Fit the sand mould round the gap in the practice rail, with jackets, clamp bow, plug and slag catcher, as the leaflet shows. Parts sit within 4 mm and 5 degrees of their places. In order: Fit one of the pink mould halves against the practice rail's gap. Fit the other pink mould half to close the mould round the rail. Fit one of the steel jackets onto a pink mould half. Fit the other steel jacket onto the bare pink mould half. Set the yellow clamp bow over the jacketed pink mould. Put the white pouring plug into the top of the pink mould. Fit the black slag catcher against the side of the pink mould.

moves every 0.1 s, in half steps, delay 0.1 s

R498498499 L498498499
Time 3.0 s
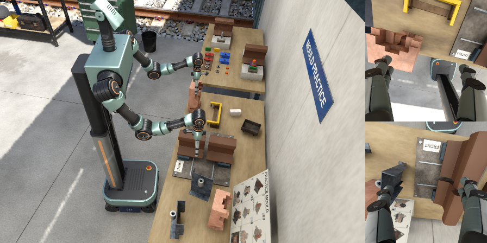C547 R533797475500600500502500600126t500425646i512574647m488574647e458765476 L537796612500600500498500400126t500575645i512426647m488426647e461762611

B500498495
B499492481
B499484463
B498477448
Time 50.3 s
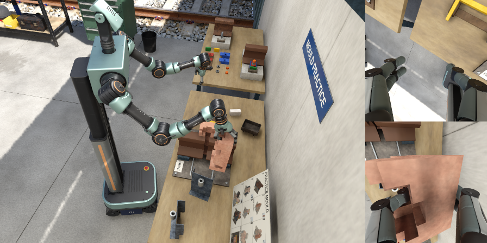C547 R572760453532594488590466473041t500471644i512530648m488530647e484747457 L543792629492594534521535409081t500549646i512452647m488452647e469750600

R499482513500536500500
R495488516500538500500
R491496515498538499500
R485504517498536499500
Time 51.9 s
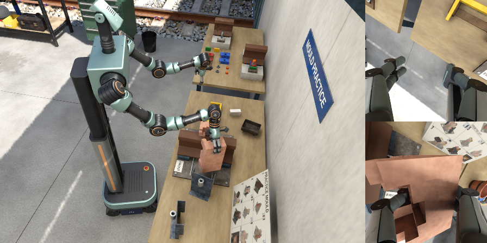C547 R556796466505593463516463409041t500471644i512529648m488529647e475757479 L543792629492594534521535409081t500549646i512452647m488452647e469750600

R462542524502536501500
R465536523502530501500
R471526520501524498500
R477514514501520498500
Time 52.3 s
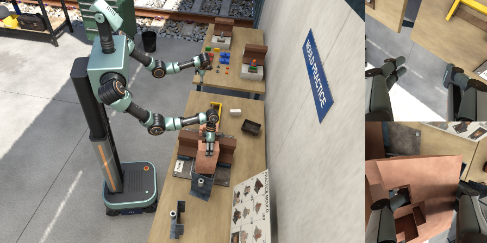C547 R550808470496593462494462408041t500471644i512529648m488529647e472759481 L543792629492594534521535409081t500549646i512452647m488452647e469750600

R480508513503516499500
R484500511503512499500
R486496510501508498500
R490492508501506498500
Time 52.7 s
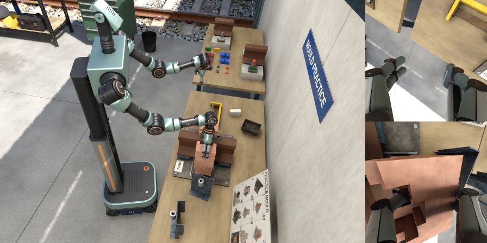C547 R547813471492593463485462409041t500471644i512529648m488529647e471759482 L543792629492594534521535409081t500549646i512452647m488452647e469750600

R490490508500506500500
R493486507
R494482506503502499500
hold
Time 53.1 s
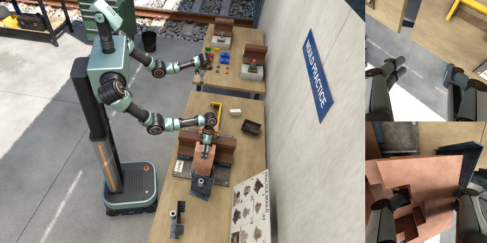C547 R546815472491592463483462409041t500471644i512529648m488529647e471759482 L543792629492594534521535409081t500549646i512452647m488452647e469750600

hold
hold
hold
R497480505503500499500
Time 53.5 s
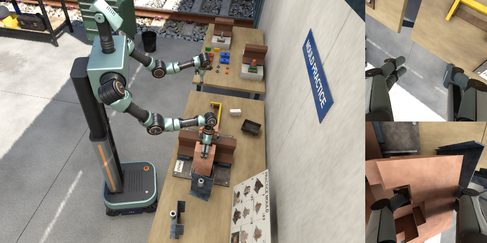C547 R546815472491593463482462409041t500471644i512529648m488529647e471759482 L543792629492594534521535409081t500549646i512452647m488452647e469750600

R500478504
hold
hold
R495480504
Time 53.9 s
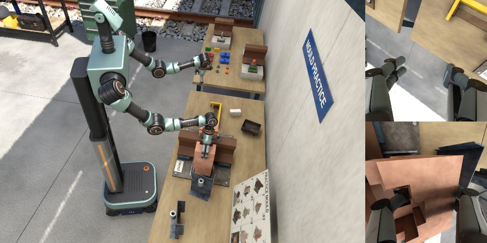C547 R547815471491593464482463409041t500471644i512529648m488529648e472759482 L543792629492594534521535409081t500549646i512452647m488452647e469750600

hold
R496484507
R496490510504500498500
R498494515
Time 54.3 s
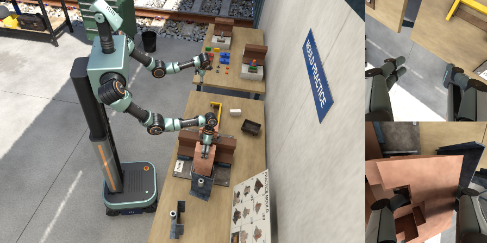C547 R547815472491593464482463409041t500471644i512529648m488529647e472759482 L543792629492594534521535409081t500549646i512452647m488452647e469750600

R498494518
R501490522
R500484526
R502480534
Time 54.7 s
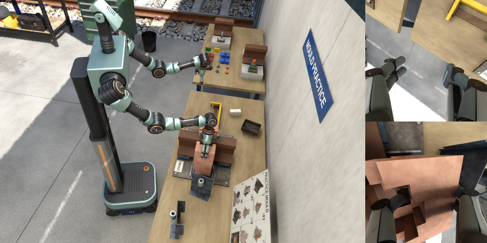C547 R547818475491593464482463409041t500471644i512530647m488529647e472758484 L543792629492594534521535409081t500549646i512452647m488452647e469750600

R504480543506498499500
R505480545507498497500
R506478544507500497500
R504478543
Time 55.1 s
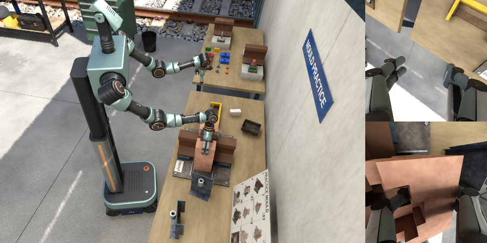C547 R549818483492593465482464408041t500471644i512530647m488530647e474755488 L543792630492594534521535409081t500549646i512452647m488452647e469750600

R505480538
R503480530
R502480527
R500480523
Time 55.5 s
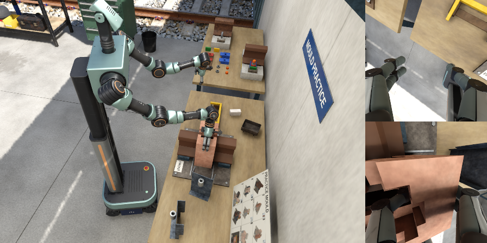C547 R550818490492594466482465408041t500471644i512530647m488529647e477752491 L543792630492594534521535409081t500549646i512452647m488452647e469750600

R500480519
R501480517
R501480514
R498480511503500499500
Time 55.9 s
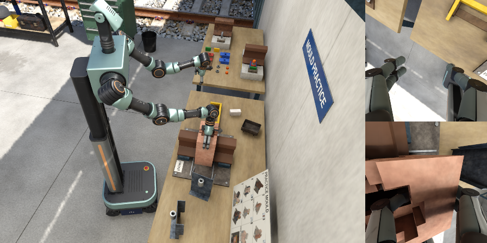C547 R551818492492594466482465408041t500471644i512530647m488529647e478751493 L543792630492594534521535409081t500549646i512452647m488452647e469750600

hold
R497480505504500498500
hold
hold
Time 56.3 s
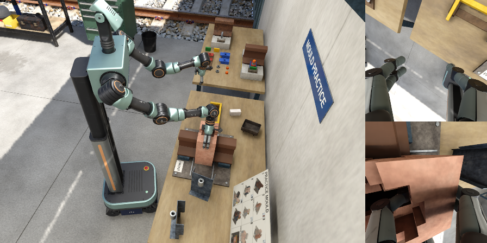C547 R551818493492593465482464408041t500471644i512530647m488530647e478751493 L543792630492594534521535409081t500549646i512452647m488452647e469750600

R496494500500500500500t500519494i500484495m500484495
Rt500501500i500499500m500499500
Rt500498500i500501500m500501500
Rt500498500i500503500m500503500
